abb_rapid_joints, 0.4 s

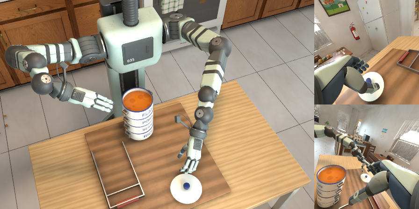R joints 154 66 59 93 55 -57 -63, 432 -250 348, -18 50 -85, 75 63 21, 81, tips 13 -10 103, 18 89 104, 3 90 105, -11 90 102. L joints 109 16 63 69 24 -9 -29, 659 -29 136, -2 -49 -87, -96 26 -13, 50, tips 13 -8 104, 17 -71 105, 3 -71 105, -10 -71 102. Torso joints 695. Base. Camera 1158 -342 1239, -56 24 -79, 38 92 1
T_ROB_R: MoveAbsJ [154.0,65.9,59.0,93.3,55.5,-57.2,-63.0], vmax, fine, tool0;
T_ROB_R: g_MoveTo 80.6;
T_ROB_R: Set_thumb [12.5,-10.4,103.3];
T_ROB_R: Set_index [17.7,89.0,104.3];
T_ROB_R: Set_middle [3.3,89.6,105.3];
T_ROB_R: Set_ring [-10.5,89.9,102.2];
T_ROB_L: MoveAbsJ [109.0,15.8,63.0,69.3,24.1,-9.1,-29.0], vmax, fine, tool0;
T_ROB_L: g_MoveTo 49.9;
T_ROB_L: Set_thumb [12.7,-8.2,104.2];
T_ROB_L: Set_index [17.3,-70.8,105.0];
T_ROB_L: Set_middle [3.2,-70.6,105.2];
T_ROB_L: Set_ring [-10.3,-70.9,102.2];
Set_torso [694.9];
Set_base [0.0,0.0,0.0];

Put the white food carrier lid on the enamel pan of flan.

T_ROB_R: MoveAbsJ [154.0,65.9,59.0,93.3,55.4,-57.1,-62.9], vmax, fine, tool0;
T_ROB_L: MoveAbsJ [104.2,4.2,60.9,49.6,30.9,-11.6,-20.9], vmax, fine, tool0;
T_ROB_L: g_MoveTo 49.7;
T_ROB_L: Set_thumb [12.8,-8.0,104.2];
T_ROB_L: Set_index [17.3,-71.0,105.0];
T_ROB_L: Set_middle [3.2,-70.5,105.2];
T_ROB_L: Set_ring [-10.8,-71.5,102.2];
Set_base [0.0,-0.1,0.0];
